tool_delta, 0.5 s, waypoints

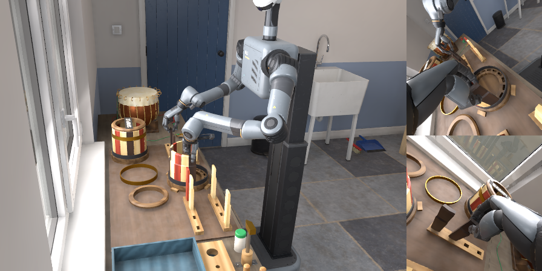R -149 792 1900, 0 100 0, -97 0 -22, 6, tips 17 38 122, 25 61 124, 6 60 124, -13 42 57. L -27 793 1571, 0 100 3, 16 3 -99, 25, tips 17 -26 123, 25 -68 125, 6 -68 125, -13 -40 66. Base. Camera 980, 1 40 92, 100 -3 0

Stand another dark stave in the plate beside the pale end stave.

R512485448500500474494t505531484i499483494m500484492r500500500 L500501474500500499501t500499500i500500500m500500500r500500501 B500500500
